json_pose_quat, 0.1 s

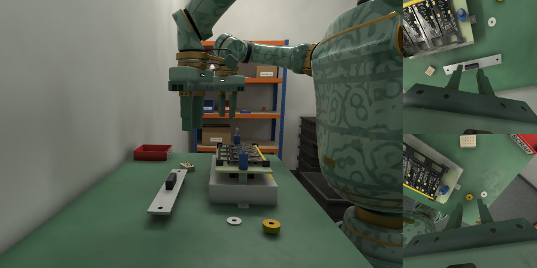R 414 -186 173, -1 -1 -100, 66 -75 0, 34. L 518 96 174, 0 0 -100, 51 86 0, 34. Base. Camera 499 654 249, 0 -99 -17, -100 0 0
{"right": {"position": [0.414, -0.186, 0.173], "rotation": [0.003, 0.937, 0.350, -0.005], "gripper": 0.034}, "left": {"position": [0.518, 0.096, 0.174], "rotation": [0.001, 0.265, 0.964, 0.001], "gripper": 0.034}, "base": [0.000, 0.000, 0.000]}

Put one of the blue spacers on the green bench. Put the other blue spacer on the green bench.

{"right": {"position": [0.402, -0.147, 0.174], "rotation": [0.002, 0.936, 0.351, -0.004]}, "left": {"position": [0.473, 0.103, 0.173], "rotation": [0.001, 0.475, 0.880, 0.000]}}
